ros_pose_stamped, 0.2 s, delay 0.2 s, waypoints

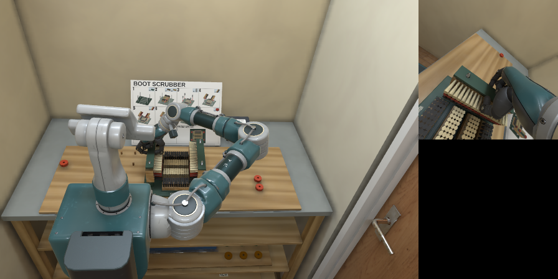R 506 -40 130, -3 1 -100, -4 100 1, 14, tips 17 27 105, 17 67 107, 6 45 63, -10 43 56, -22 41 51. Base. Camera -424 -153 996, 76 -9 -64, -6 -100 7
pose: {position: {x: 0.5056, y: -0.0403, z: 0.1303}, orientation: {x: 0.018, y: -1.000, z: -0.006, w: 0.014}}
gripper: {position: 0.0136}
thumb: {thumb_x: 0.0167, thumb_y: 0.0273, thumb_z: 0.1053}
index: {index_x: 0.0173, index_y: 0.0667, index_z: 0.1073}
middle: {middle_x: 0.0062, middle_y: 0.0449, middle_z: 0.0627}
ring: {ring_x: -0.0100, ring_y: 0.0430, ring_z: 0.0559}
little: {little_x: -0.0218, little_y: 0.0415, little_z: 0.0510}
base: {forward: 0.0000, left: 0.0000, turn_left: 0.000}

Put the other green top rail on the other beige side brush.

pose: {position: {x: 0.5056, y: -0.0403, z: 0.1343}, orientation: {x: 0.019, y: -1.000, z: -0.015, w: -0.005}}
gripper: {position: 0.0000}
thumb: {thumb_x: 0.0168, thumb_y: 0.0396, thumb_z: 0.1007}
index: {index_x: 0.0203, index_y: 0.0527, index_z: 0.1013}
middle: {middle_x: 0.0062, middle_y: 0.0447, middle_z: 0.0633}
ring: {ring_x: -0.0104, ring_y: 0.0426, ring_z: 0.0559}
little: {little_x: -0.0211, little_y: 0.0405, little_z: 0.0517}
base: {forward: 0.0001, left: -0.0001, turn_left: -0.001}
